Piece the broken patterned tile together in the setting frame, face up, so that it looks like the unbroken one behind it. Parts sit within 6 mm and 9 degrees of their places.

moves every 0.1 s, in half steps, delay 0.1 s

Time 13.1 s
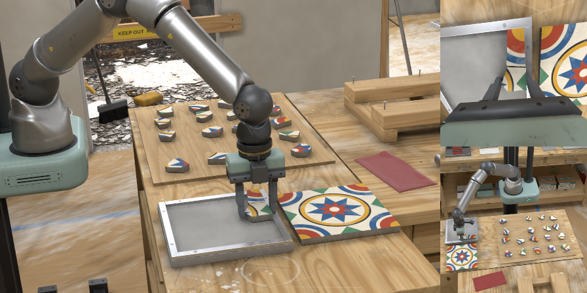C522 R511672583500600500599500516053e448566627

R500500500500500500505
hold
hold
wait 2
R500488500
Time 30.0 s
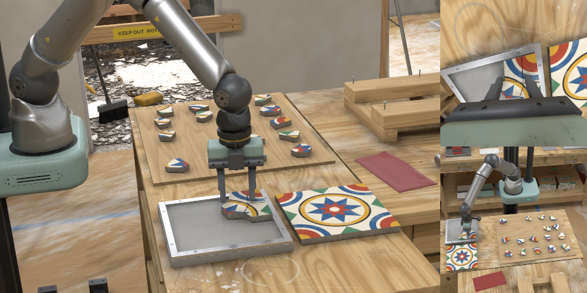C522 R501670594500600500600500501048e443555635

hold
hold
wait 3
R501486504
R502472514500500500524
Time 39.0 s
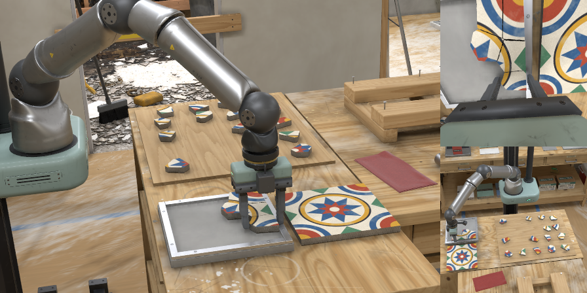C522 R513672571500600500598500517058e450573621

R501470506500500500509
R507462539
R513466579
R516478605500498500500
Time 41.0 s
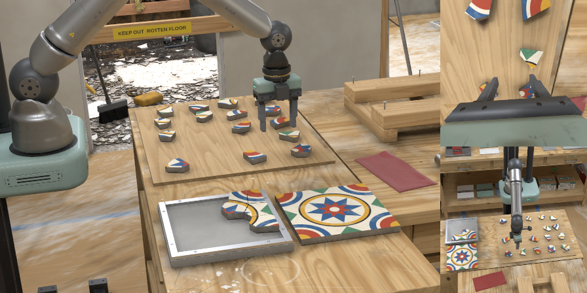C522 R529664680500600500597500525067e454557676

R518504618500496500500
R514508601
R511512580
R507514551
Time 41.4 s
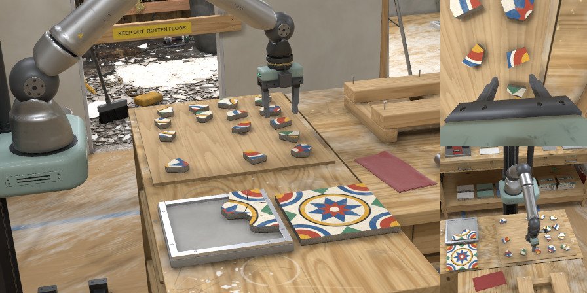C522 R534665709500600500596500527067e457563689

R504514527
R503510508
R502504502
hold
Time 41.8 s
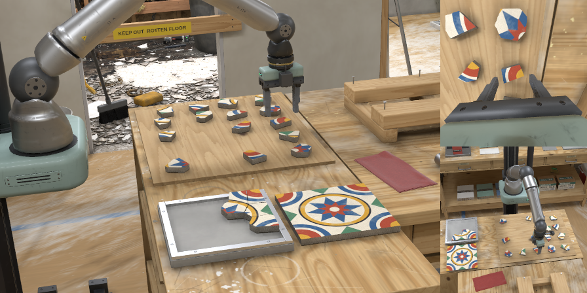C522 R535668717500600500596500527067e459567693

hold
hold
R500510498
R498520498
R498526500
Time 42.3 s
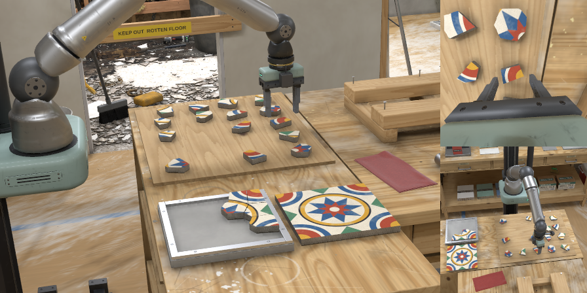C522 R535669717500600500596500527067e459567692

R500526500
R500522500500498500500
R500514498
R500506500
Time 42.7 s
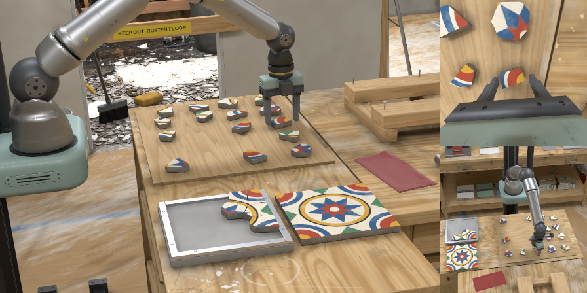C522 R535674717500600500596500528067e461569693

hold
R500500500500500500475
hold
hold
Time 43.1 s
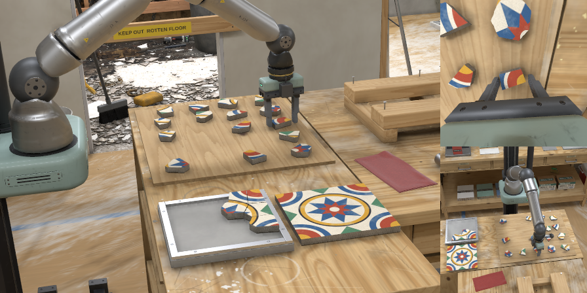C522 R535675717500600500596500528053e461570693

hold
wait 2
R500484500
R499470494
R495462463500502500500
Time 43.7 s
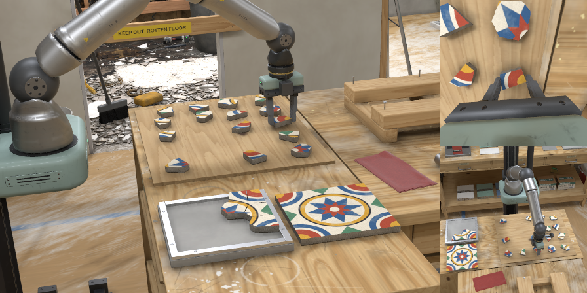C522 R535673716500600500596500528053e461569693

R492466426500504500500
R488476397500506500500
R484490383500508500500
R485496377500510500500
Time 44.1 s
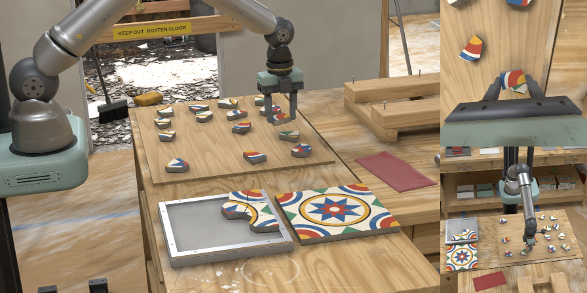C522 R533667699500600500597500525053e457562685

R485498375500510502500
R485498377500510502500e491486450
R485498379500510500500e491488452
R485496379500510500500e489490448
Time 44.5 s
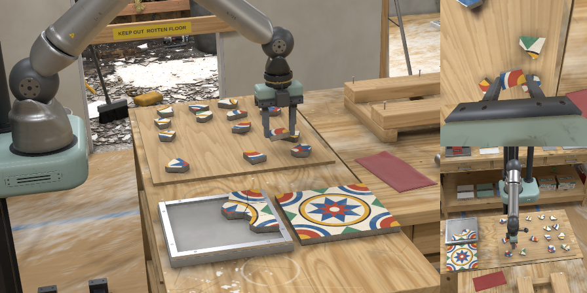C522 R529666671500600500599500517053e455557672

R485496375500510500500e491496446
R485498375498510500500
R485498377498510500500
R485496379500510500500
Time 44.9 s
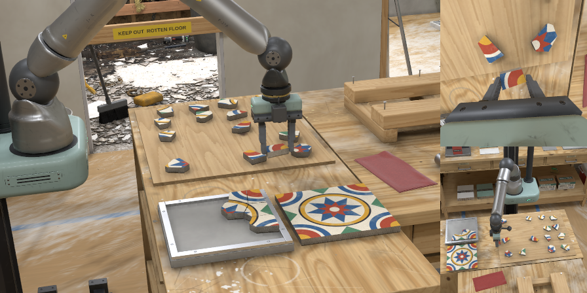C522 R526665644500600500600500509053e453556661

R485498377500510500500
R485498377500510500500
R485496377500510500500
R485496377500510500500
